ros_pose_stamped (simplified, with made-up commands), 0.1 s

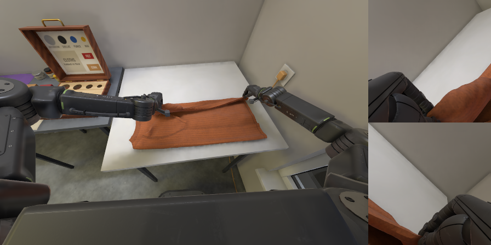R 637 -393 835, 30 2 -95, 95 7 30, 0, tips 13 36 106, 18 46 107, 3 42 106, -11 38 102, -23 39 92. L 536 88 897, 28 -4 -96, -95 13 -28, 0, tips 11 -31 105, 15 -44 106, 3 -42 106, -11 -38 103, -23 -40 92. Base. Head -3 56. Camera 125 -5 1354, 55 -3 -83, -5 -100 0
right_pose: {position: {x: 0.6373, y: -0.3927, z: 0.8349}, orientation: {x: 0.673, y: 0.724, z: 0.113, w: 0.105}}
right_gripper: {position: 0.0000}
right_thumb: {thumb_x: 0.0132, thumb_y: 0.0355, thumb_z: 0.1056}
right_index: {index_x: 0.0184, index_y: 0.0457, index_z: 0.1065}
right_middle: {middle_x: 0.0027, middle_y: 0.0421, middle_z: 0.1059}
right_ring: {ring_x: -0.0108, ring_y: 0.0384, ring_z: 0.1024}
right_little: {little_x: -0.0233, little_y: 0.0395, little_z: 0.0921}
left_pose: {position: {x: 0.5358, y: 0.0882, z: 0.8971}, orientation: {x: -0.649, y: 0.747, z: -0.108, w: 0.093}}
left_gripper: {position: 0.0000}
left_thumb: {thumb_x: 0.0111, thumb_y: -0.0311, thumb_z: 0.1054}
left_index: {index_x: 0.0147, index_y: -0.0439, index_z: 0.1058}
left_middle: {middle_x: 0.0030, middle_y: -0.0424, middle_z: 0.1057}
left_ring: {ring_x: -0.0107, ring_y: -0.0379, ring_z: 0.1026}
left_little: {little_x: -0.0235, little_y: -0.0401, little_z: 0.0917}
base: {forward: 0.0000, left: 0.0000, turn_left: 0.000}
head: {pan: -0.052, tilt: 0.980}

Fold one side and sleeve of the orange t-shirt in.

right_pose: {position: {x: 0.6307, y: -0.3928, z: 0.8270}, orientation: {x: 0.670, y: 0.721, z: 0.133, w: 0.121}}
right_gripper: {position: 0.0005}
right_thumb: {thumb_x: 0.0194, thumb_y: 0.0803, thumb_z: 0.0761}
right_index: {index_x: 0.0149, index_y: 0.0178, index_z: 0.0913}
right_middle: {middle_x: 0.0048, middle_y: 0.0293, middle_z: 0.0981}
right_ring: {ring_x: -0.0108, ring_y: 0.0386, ring_z: 0.1023}
right_little: {little_x: -0.0232, little_y: 0.0401, little_z: 0.0917}
left_pose: {position: {x: 0.5176, y: 0.0858, z: 0.8676}, orientation: {x: -0.650, y: 0.740, z: -0.130, w: 0.113}}
left_thumb: {thumb_x: 0.0151, thumb_y: -0.0543, thumb_z: 0.0958}
left_index: {index_x: 0.0164, index_y: -0.0293, index_z: 0.0999}
left_middle: {middle_x: 0.0038, middle_y: -0.0358, middle_z: 0.1022}
left_little: {little_x: -0.0231, little_y: -0.0404, little_z: 0.0916}
base: {forward: 0.0000, left: -0.0001, turn_left: 0.000}
